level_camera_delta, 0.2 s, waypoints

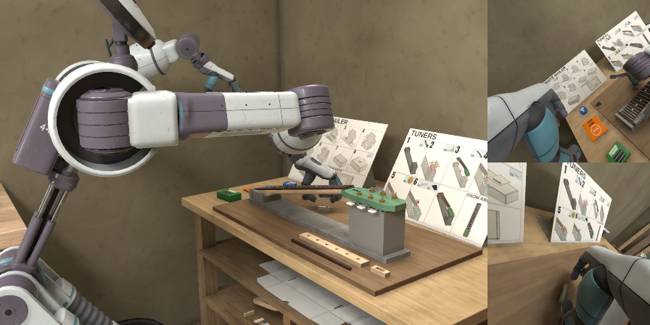R 246 524 1613, 3 100 -2, 92 -4 -39, 28, tips 24 25 134, 24 92 135, 9 54 93. L -83 215 1881, 1 100 0, -94 1 -35, 42, tips 22 -16 147, 21 -101 148, 9 -55 93. Base. Camera 566, -1 23 97, 100 4 0

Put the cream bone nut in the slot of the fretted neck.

R503514501500500500501t500499500i500500500m500500499 L500500500t499499500i500500500m500500499 B500500500
